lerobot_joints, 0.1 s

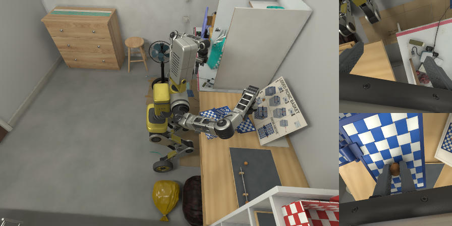R joints 130 41 -109 93 -68 104 -48, 440 -240 175, 2 -19 -98, 100 9 0, 16. L joints -1 120 41 127 138 -100 16, 248 262 191, -3 2 -100, 58 81 0, 110. Torso joints 232. Base. Camera -78 -862 1068, 5 62 -79, 100 -7 1
{"right_j1.pos": 130.5, "right_j2.pos": 41.0, "right_j3.pos": -109.4, "right_j4.pos": 93.0, "right_j5.pos": -68.2, "right_j6.pos": 104.3, "right_j7.pos": -48.4, "right_grip.pos": 15, "left_j1.pos": -1.2, "left_j2.pos": 120.2, "left_j3.pos": 40.7, "left_j4.pos": 126.8, "left_j5.pos": 138.0, "left_j6.pos": -99.7, "left_j7.pos": 16.4, "left_grip.pos": 100, "t1.pos": 231.7, "forward.pos": 0.0, "left.pos": 0.0, "turn_left.pos": 0.0}

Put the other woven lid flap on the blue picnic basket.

{"right_j1.pos": 131.5, "right_j2.pos": 36.4, "right_j3.pos": -106.8, "right_j4.pos": 98.7, "right_j5.pos": -63.5, "right_j6.pos": 103.1, "right_j7.pos": -41.9, "right_grip.pos": 0, "left_j1.pos": -1.2, "left_j2.pos": 120.1, "left_j3.pos": 40.7, "left_j4.pos": 126.8, "left_j5.pos": 138.0, "left_j6.pos": -99.7, "left_j7.pos": 16.4, "left_grip.pos": 100, "t1.pos": 231.6, "forward.pos": 0.0, "left.pos": 0.0, "turn_left.pos": 0.0}
